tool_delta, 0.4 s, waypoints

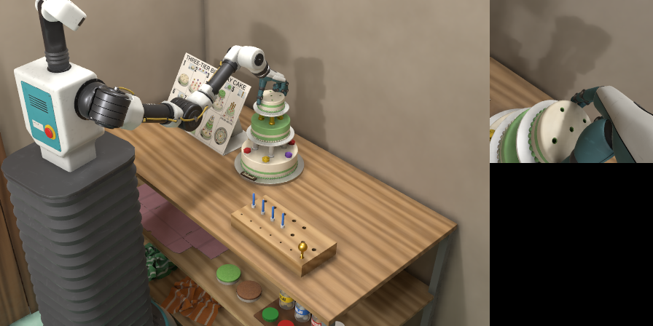R 101 1136 2074, 2 100 -1, 77 -1 64, 96, tips 15 -14 122, 24 107 124, 6 107 126, -10 43 59, -22 40 54. Base. Camera 1443, 0 57 82, 100 0 0

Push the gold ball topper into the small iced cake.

R500500466t500502500i500499501m500501500r501497505l501498503 B500500500
